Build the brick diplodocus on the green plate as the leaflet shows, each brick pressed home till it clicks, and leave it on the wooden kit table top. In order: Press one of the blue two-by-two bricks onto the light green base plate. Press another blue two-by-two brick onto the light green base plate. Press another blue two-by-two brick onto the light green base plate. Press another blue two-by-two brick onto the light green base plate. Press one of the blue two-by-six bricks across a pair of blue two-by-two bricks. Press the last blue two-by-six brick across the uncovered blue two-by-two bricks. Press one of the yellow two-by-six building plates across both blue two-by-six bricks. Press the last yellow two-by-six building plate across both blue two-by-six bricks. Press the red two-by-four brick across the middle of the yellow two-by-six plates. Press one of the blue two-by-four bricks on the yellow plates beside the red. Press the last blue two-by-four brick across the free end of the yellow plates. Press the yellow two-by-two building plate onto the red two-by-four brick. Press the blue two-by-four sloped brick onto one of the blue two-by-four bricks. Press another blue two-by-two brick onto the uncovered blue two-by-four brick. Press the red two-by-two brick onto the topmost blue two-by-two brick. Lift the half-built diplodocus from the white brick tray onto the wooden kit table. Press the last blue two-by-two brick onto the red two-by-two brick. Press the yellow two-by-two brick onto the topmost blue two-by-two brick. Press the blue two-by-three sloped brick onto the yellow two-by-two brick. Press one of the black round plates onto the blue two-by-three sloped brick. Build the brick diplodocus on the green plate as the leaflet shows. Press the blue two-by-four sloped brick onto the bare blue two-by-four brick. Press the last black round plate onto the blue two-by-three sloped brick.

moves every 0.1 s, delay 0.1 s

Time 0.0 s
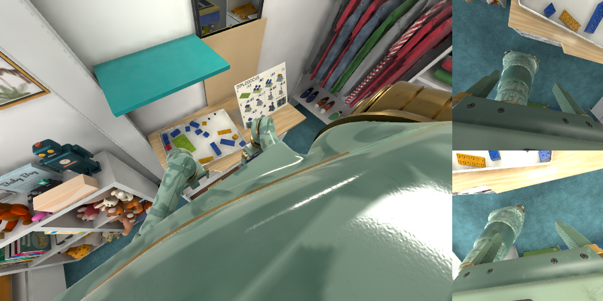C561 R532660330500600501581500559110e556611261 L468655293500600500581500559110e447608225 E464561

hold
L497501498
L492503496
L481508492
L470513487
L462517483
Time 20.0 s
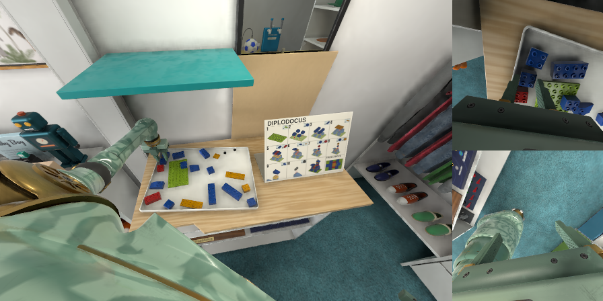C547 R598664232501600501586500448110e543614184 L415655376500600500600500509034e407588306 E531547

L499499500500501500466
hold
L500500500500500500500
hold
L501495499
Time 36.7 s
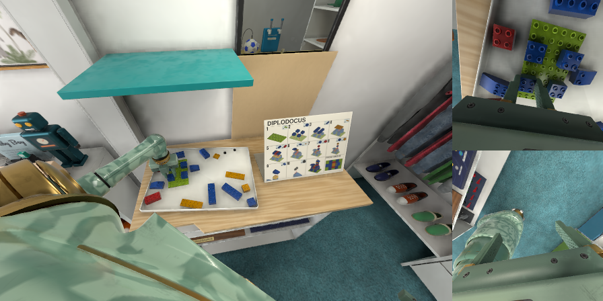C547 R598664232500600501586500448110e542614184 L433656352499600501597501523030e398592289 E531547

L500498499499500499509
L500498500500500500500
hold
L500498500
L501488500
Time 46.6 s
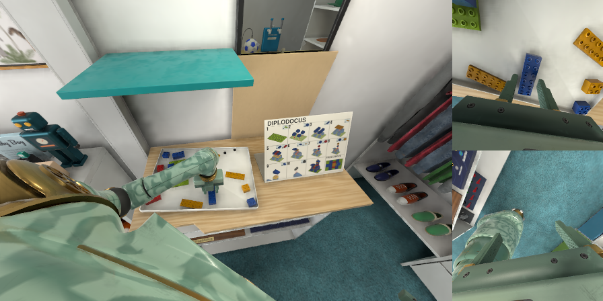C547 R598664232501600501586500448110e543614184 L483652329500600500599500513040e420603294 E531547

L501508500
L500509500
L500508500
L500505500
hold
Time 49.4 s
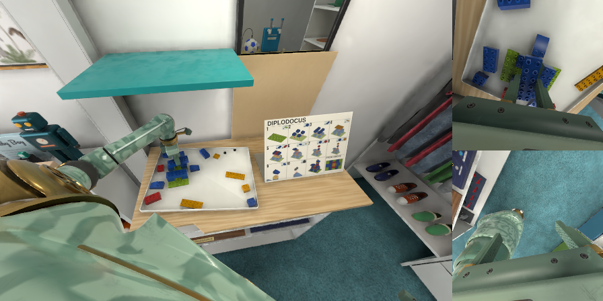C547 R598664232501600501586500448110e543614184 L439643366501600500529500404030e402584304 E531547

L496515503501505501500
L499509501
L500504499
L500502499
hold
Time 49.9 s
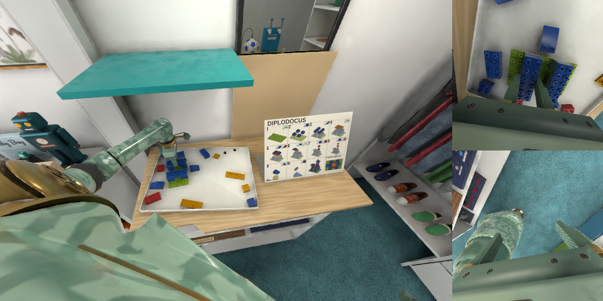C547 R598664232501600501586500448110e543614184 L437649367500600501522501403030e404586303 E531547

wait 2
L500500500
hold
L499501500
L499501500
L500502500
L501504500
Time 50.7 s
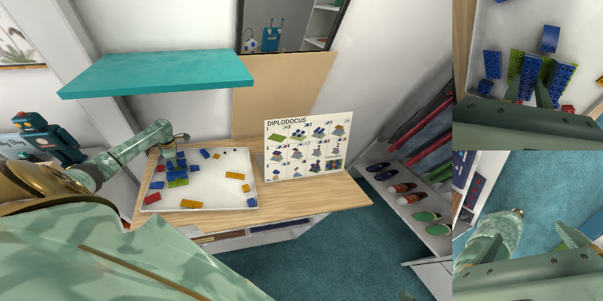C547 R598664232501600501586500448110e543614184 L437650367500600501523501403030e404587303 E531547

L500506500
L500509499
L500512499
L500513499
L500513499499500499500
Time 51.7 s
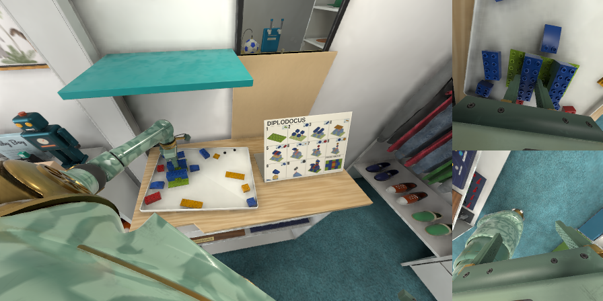C547 R598664232500600501586500448110e543614184 L437651367500600500523500403030e404587304 E531547

hold
hold
L500497500
L501487499500499500500
L502476496500497500500
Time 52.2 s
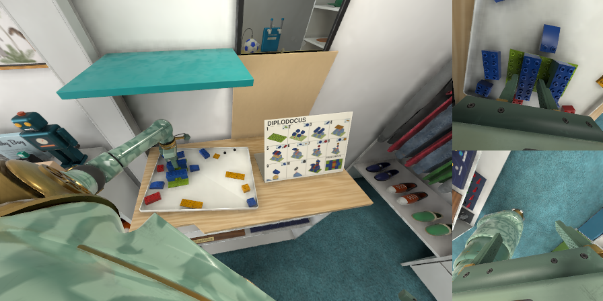C547 R598664232501600501586500448110e543614184 L437649367500600500523500403039e404587303 E531547

L505468488500492500500
L509467480500487500500
L513477475500483500500
L514489473499481500540
L514499472499481500540e493499492
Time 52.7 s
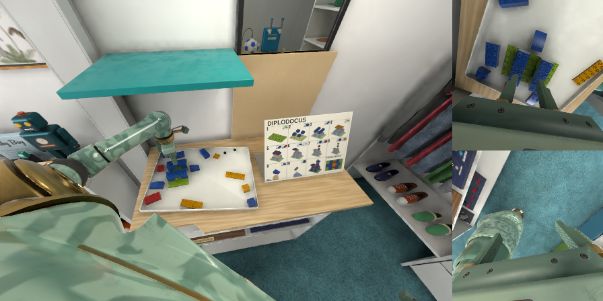C547 R598664232501600501586500448110e543614184 L441636360500600501539501408039e397580302 E531547

L514504472499481500540
L515508471499481500529
L514510472500481500500
L514512472500481499500
L514513472499480499500e501511488
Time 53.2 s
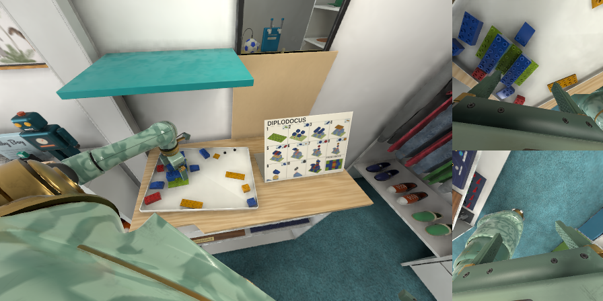C547 R598664232501600501586500448110e543614184 L449639344500600501570501429104e393581297 E531547

L514514472499480500500e504513488
L514514472500481500500e504514487
L515514472500481500500
L514514472499481500500
L514514473499482500500
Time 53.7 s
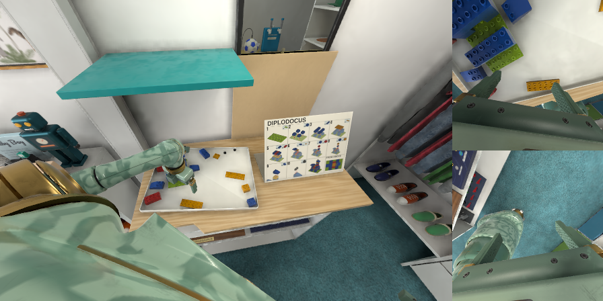C547 R598664232501600501586500448110e543614184 L456646329500600501591501458104e396588290 E531547

L513514474500483499500
L511512479500486499500
L507509485500489500500
L504505492e505507492
hold
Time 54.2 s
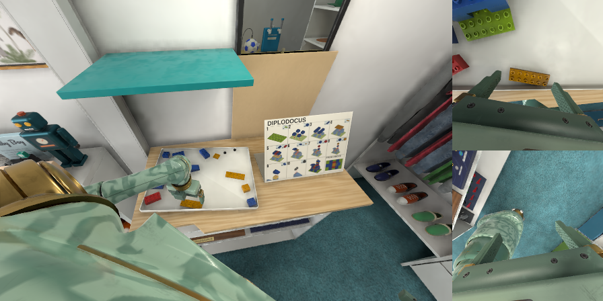C547 R598664232501600501586500448110e543614184 L462652319500600500598500481104e398593285 E531547

hold
hold
L501504500
L502509500
L502513500
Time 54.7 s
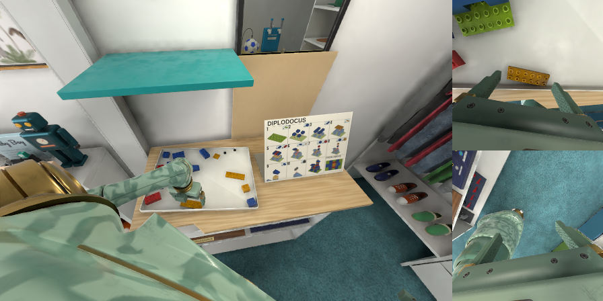C547 R598664232501600501586500448110e543614184 L462654318500600500598500482104e399595284 E531547

L501514500
L500511500
L500507500
L500504500
hold
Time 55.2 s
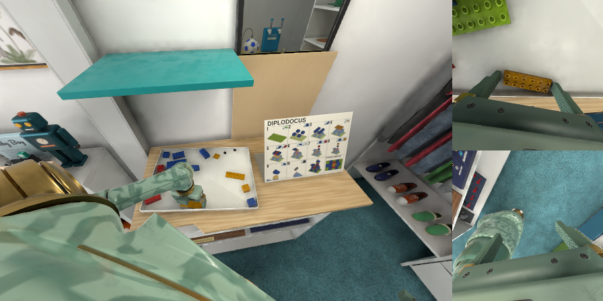C547 R598664232501600501586500448110e543614184 L463660318500600500598500482104e401597282 E531547

hold
L500499500500500500460
L500499500500500500460
L500499500500500500460
L500500500500500500490
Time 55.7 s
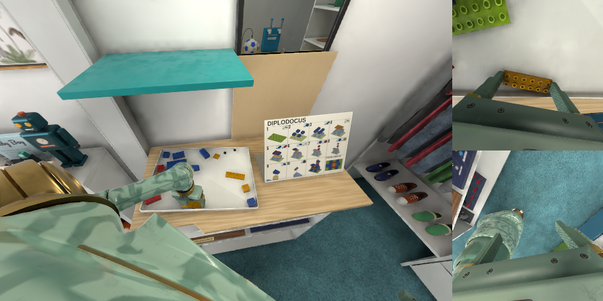C547 R598664232501600501586500448110e543614184 L463660318500600500598500482094e401597282 E531547

L499498500500500500490
L498491504500503500490
L496482508500507500500
L494479515500511500500
L491481520500515500500
L490483523500518500500e494487515
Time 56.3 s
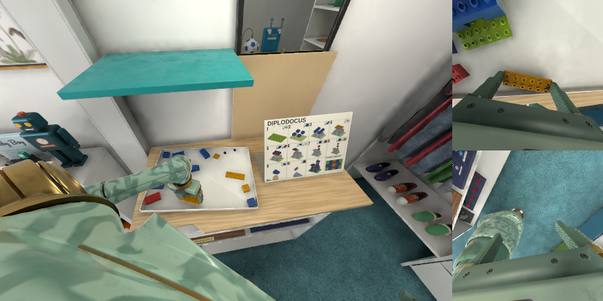C547 R598664232501600501586500448110e543614184 L461653323500600500596500471094e399593286 E531547

L490485523500519500500
L489488523500518500500
L489489523500518500500
L489490523500518500500
L490490523501518500500
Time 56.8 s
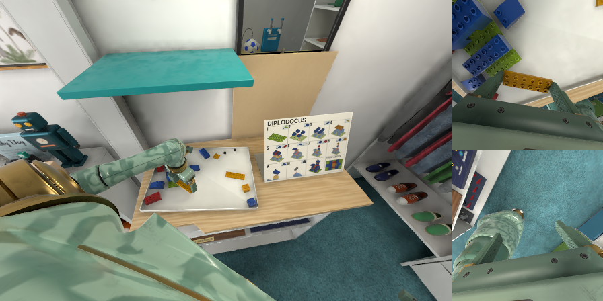C547 R598664232501600501586500448110e543614184 L455646335500600500581500441094e396586293 E531547

L490491523501518500500
L490491523501519500500e502496508
L490493523500519500500
L490494523500518501500
L489494523501518501500
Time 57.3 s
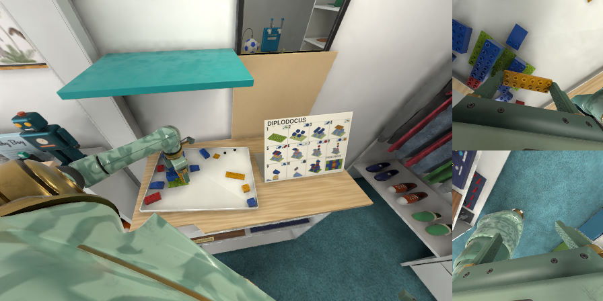C547 R598664232501600501586500448110e543614184 L449642349500600500554500416094e396582299 E531547

L489496523501519500500
L490499522501518500500
L491503520500517500500
L493508516500513500500
L495512511501508500500
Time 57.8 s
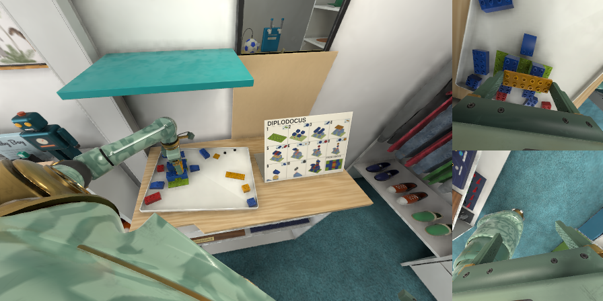C547 R598664232501600501586500448110e543614184 L444642359501600500526499403094e399582303 E531547

L498511504
L499506501
L500503500e503505499
L500502500500500500500
hold
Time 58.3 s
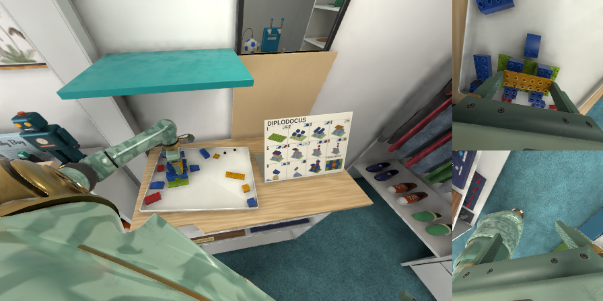C547 R598664232501600501586500448110e543614184 L444646361500600501523500403094e401585302 E531547

hold
L499501499500501500500
L499502499
L500503499
L500503499
L500504499
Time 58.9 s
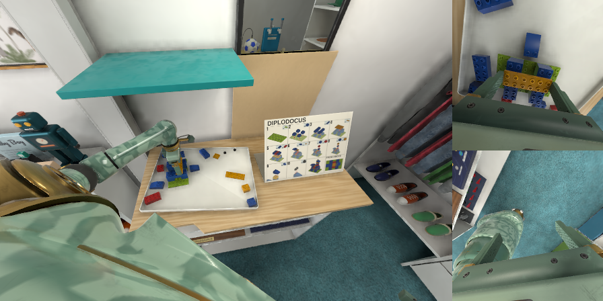C547 R598664232501600501586500448110e543614184 L443647360500600501522500403094e401585302 E531547

L500504500
L500506500
L500509500
L500512500
L500514500
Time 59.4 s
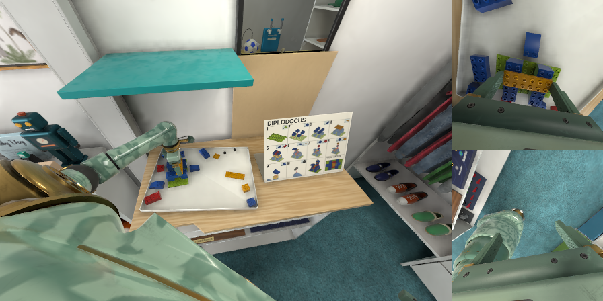C547 R598664232501600501586500448110e542614185 L443648361500600501522501402094e402586302 E531547

L500513500500500500500
hold
hold
L500505499
L500499499500500500510
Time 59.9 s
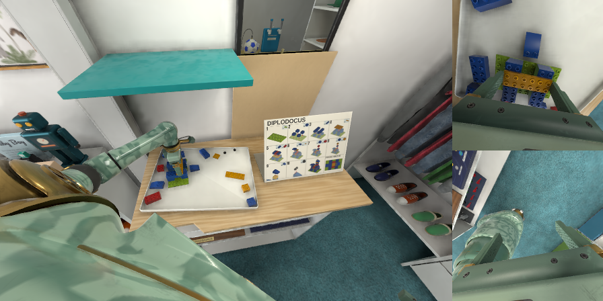C547 R597664232500600501586500448110e542614185 L443649361500600500522500402094e402586303 E531547

L500498500
hold
hold
L501497500
L505490500501498500500
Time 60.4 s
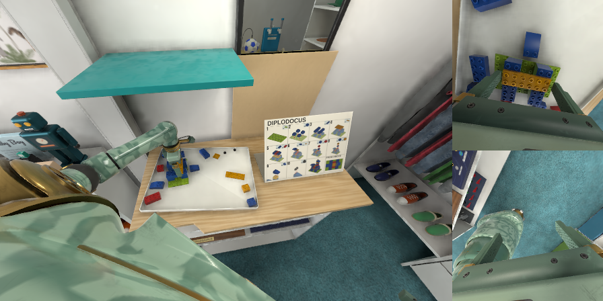C547 R598664232501600501586500448110e543614184 L443648360500600500522500402104e402586302 E531547

L511482500501495500500
L522482500500490500500
L531488500499485500500e518506511
L537494501499482500500e524511511
L538499500500482499500e526512510
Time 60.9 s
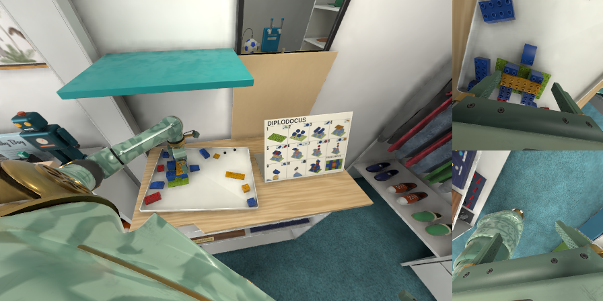C547 R598664232501600501586500448110e543614184 L452642361500600500535500406104e405585306 E531547

L538502499500482499500e527512509
L537504498500482500500
L537506498500482500500
L537507497500481500500
L538507496500481500500
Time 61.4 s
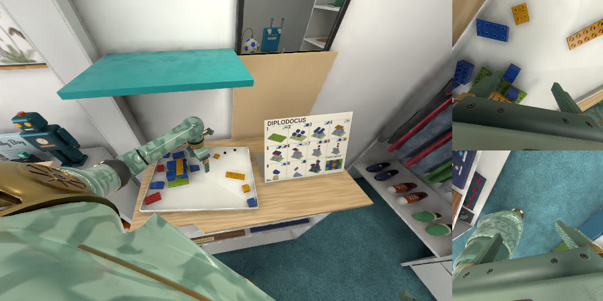C547 R598664232501600501586500448110e543614184 L471643360500600500564500423104e419591311 E531547

L537508495500482500500
L537508495500482499500
L537508495500482499500
L537508494500482500500e533509498
L537508492500482500500
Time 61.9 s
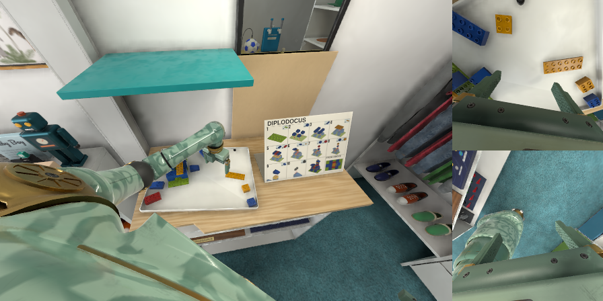C547 R598664232501600501586500448110e543614184 L493648358500600500587500451104e439597312 E531547

L536508492500482499500
L533508493500484499500
L526507494500487500500
L518506495500491500500
L509503497500495500500
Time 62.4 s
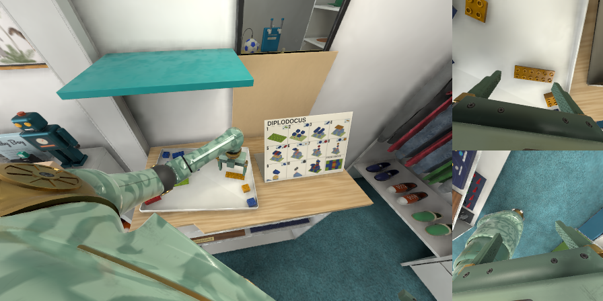C547 R598664232501600501586500448110e542614184 L509652355500600500597500478104e452599311 E531547

hold
hold
L500500500
L500501500
L501504501
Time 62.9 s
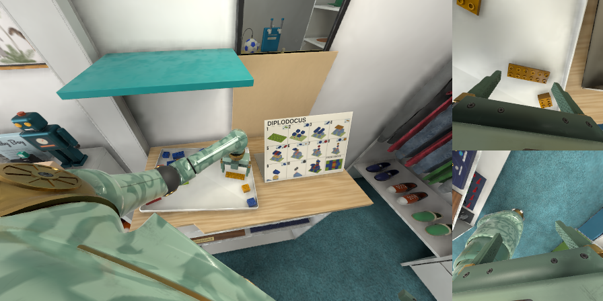C547 R598664232501600501586500448110e543614184 L510653354500600500598500480104e453599311 E531547

L501509502
L501512501
L500514500
L500511500
L500508500
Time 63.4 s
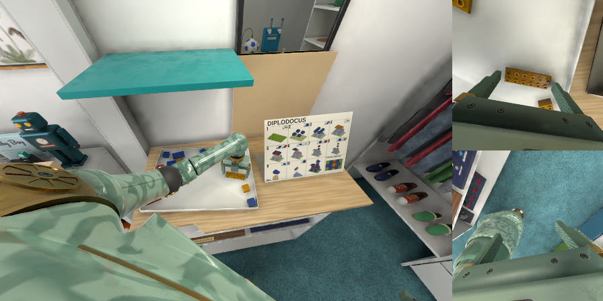C547 R598664232501600501586500448110e543614184 L511659355500600500598500480104e454599310 E531547

hold
hold
hold
L500500499500500500460
L500500500500500500460
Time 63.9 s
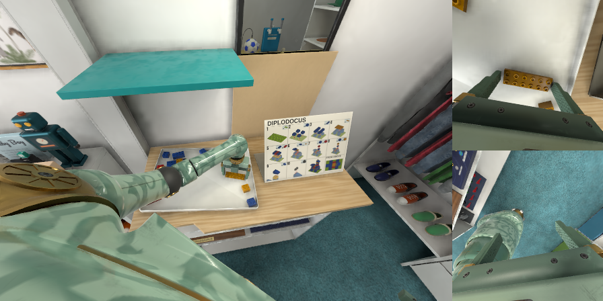C547 R598664232501600501586500448110e543614184 L511660355500600500598500480103e455599310 E531547

L500500500500500500460
L500500500500500500490
L494497500500503500490
L484492501500507500490
L472488503500511500500
L461486505500516500500
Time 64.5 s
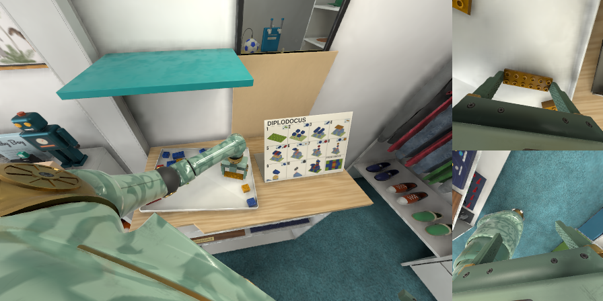C547 R597664232500600501586500448110e542614184 L508658355500600500597500476094e451599310 E531547

L455487505500519500500
L453487506500520500500
L453488506500520500500
L454488506500520500500
L453488505500520500500
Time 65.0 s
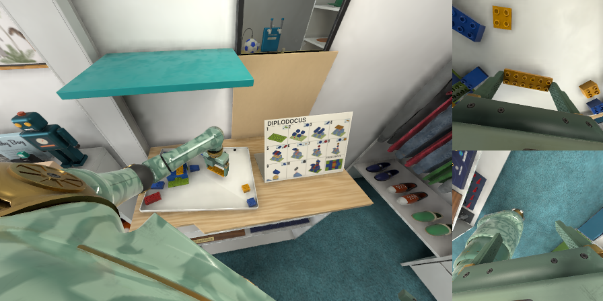C547 R598664232500600501586500448110e543614184 L486651358500600500584500446094e431596311 E531547

L453488504500520501500
L453488504500520501500
L453489503500519500500e465484492
L453489502500519500500
L453491500500520500500
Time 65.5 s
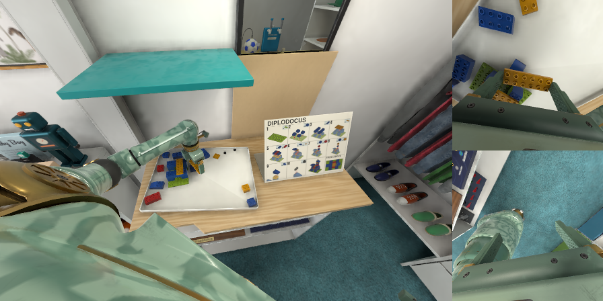C547 R598664232500600501586500448110e543614184 L459645360501600500556500417094e407586307 E531547

L453492499500520501500
L454495497500519501500
L461500496500517500500
L471506496500513500500
L483509498501507500500e494501491
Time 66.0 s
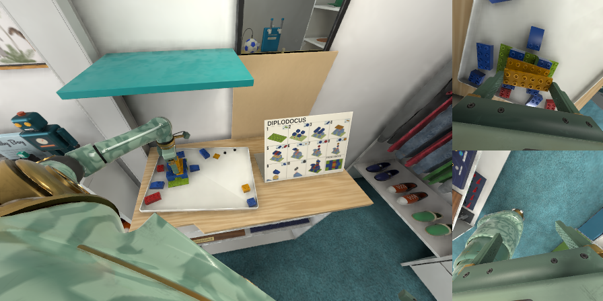C547 R598664232501600501586500448110e543614184 L437643359501600500526500403094e393576301 E531547

L493508499
L498506499500501501500
L500503500
hold
hold
